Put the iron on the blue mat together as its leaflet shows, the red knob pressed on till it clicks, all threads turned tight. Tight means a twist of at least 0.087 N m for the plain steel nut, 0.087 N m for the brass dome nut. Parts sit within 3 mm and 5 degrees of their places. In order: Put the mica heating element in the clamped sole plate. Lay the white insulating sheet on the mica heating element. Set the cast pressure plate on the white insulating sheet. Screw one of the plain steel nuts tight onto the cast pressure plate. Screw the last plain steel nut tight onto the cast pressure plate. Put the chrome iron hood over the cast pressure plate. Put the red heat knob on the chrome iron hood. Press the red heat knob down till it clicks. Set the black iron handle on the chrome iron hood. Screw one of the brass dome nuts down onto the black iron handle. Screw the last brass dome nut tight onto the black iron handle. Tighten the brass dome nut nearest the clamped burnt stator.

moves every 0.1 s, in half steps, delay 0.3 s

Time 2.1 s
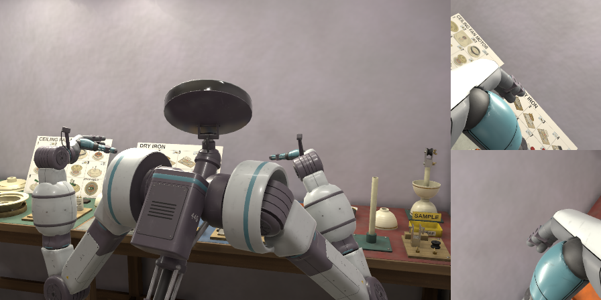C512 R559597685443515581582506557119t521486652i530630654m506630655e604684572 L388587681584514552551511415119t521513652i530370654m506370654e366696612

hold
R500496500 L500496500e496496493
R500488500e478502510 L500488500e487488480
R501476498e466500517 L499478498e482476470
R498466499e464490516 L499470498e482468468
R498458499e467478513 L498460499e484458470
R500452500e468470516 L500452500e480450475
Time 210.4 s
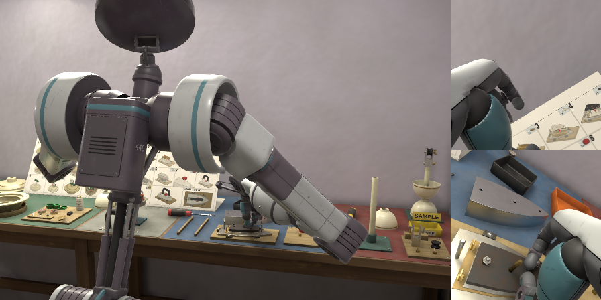C512 R524662670501600499526500596000t524544634i527573636m509554589e585619549 L446585754509593536476537410039t522483645i522401647m509446592e347598656

R501500504501420504500i501494500
R499500502501436504500t500501499i501494499
R501500502499466504500t500503497i501496497e510476515
R501500502499502504500m500500499
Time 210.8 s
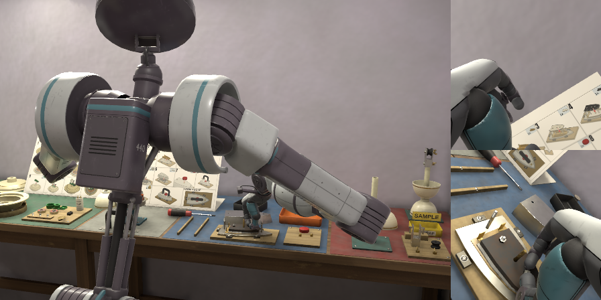C512 R523662671502600500454501589000t524546634i527571636m508554592e594606550 L446585754509593536476537410039t522483645i522401647m509446592e347598656

R501500498499540502500t501505497i501495497m500500498
R499500496500566500500t501506498m500500497
R499500496501578498500t501506498i501494498m501500497
R499500496501586498500t501507497
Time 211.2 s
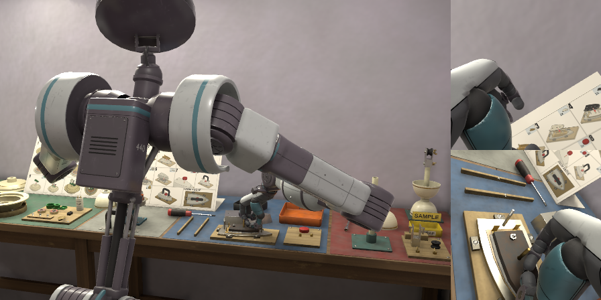C512 R524662671500600499448501585000t524545633i527570635m508554592e595605550 L446586754509593536476537410039t522483645i522401647m509446592e347598656

R497500497501592498500t501505498i501495498m500500499
R497500497501600496500t500501499i500498499m499500501e431576528
R497500497501598496500t500499500i500500499
R497500497501560496500i500501500
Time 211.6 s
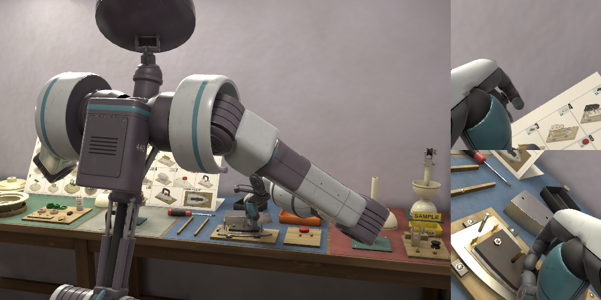C512 R524662670499600499505501600000t524546633i527570636m509554589e586617548 L446585754509593536476537410039t522483645i522401647m509446592e347598656

R498498499501508496500t500498500i500502500
R499500502499452498500t500498500e542462483
R501500502498412499500t500496500i499504500m500500501
R504500501499402502500m500500502
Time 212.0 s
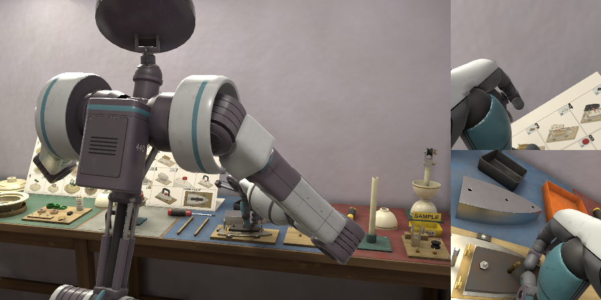C512 R524662670499600500555500584000t524545633i527571636m508554590e577626553 L446586754509593536476537410039t522483645i522401647m509446592e347598656

R501500502501404504500t500502500i500498500m501500503
R501500504501412504500t501506500i501494500
R501498504501420504500
R499498502499428504500t500505500i500494500
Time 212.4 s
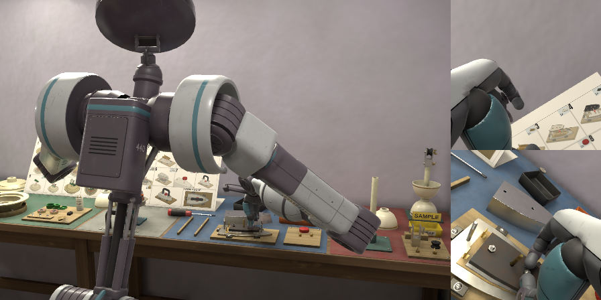C512 R524662670502600499489501599002t524542634i527574636m508554592e590612548 L446585754509593536476537410039t522483645i522401647m509446592e347598656

R501500502499452504500t500504497i500495497
Rt502515490i503484489m500500497
R500500500499522502500t504526482i506476481m500499496e488526486
R501500498500558500500t504530480i506472478
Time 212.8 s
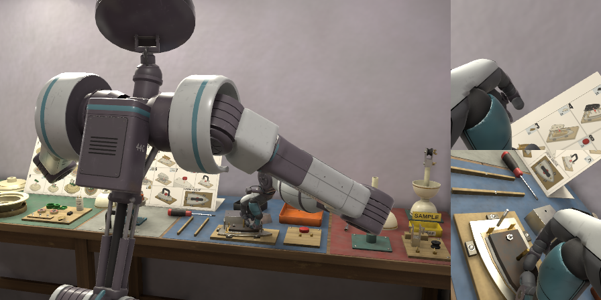C512 R523662671502600500444501583000t524546635i527570637m509554593e595603551 L446585754509593536476537410039t522483645i522401647m509446592e347598656

R497500495500574500500t504531480i504471478m500500496
R499500496501582498500m500500496
R499500498501590498500t506530479m500500496
R499500498502598499500i507470476m500500496
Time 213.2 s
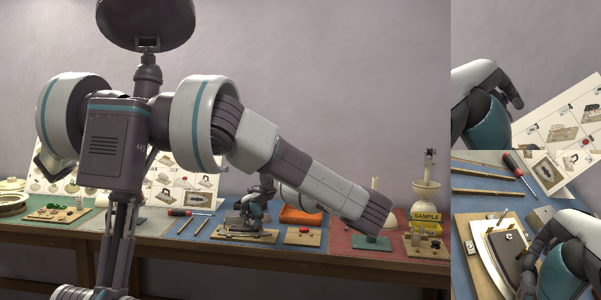C512 R524662671500600499472501596000t524546634i528570637m509553589e592610548 L446585754509593536476537410039t522483645i522401647m509446592e347598656

R497500497502604499500
R497500497501580498500m500500496
R498500499499538498500
R498500499499510498500m500501497
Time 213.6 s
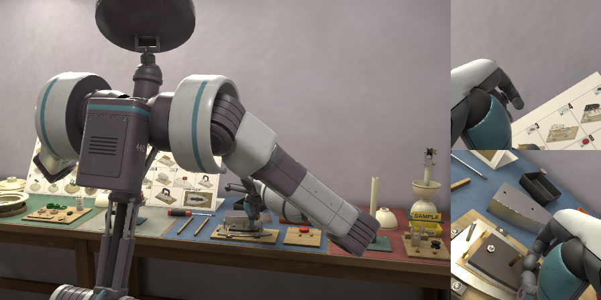C512 R524662670499600500532500595000t524547634i527570637m509554584e578626550 L446585754509593536476537410039t522483645i522401647m509446592e347598656

hold
Rt506529480i507471478m500501498
Rt503515492i503485491m500500499
R500498500501498498500t500499500i500499500m500499501
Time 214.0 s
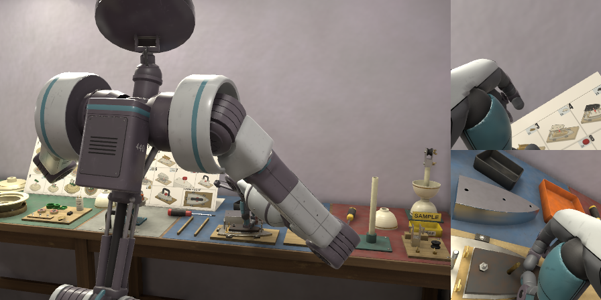C512 R524662670500600500556500583000t523547634i527570637m509554580e573630553 L446585754509593536476537410039t522483645i522401647m509446592e347598656

R500498500500496500500i500501500
R500498500500496500500t500499500
R500500500500470500500t500498500i500502500
R499502502500430500500t500498500i500502500
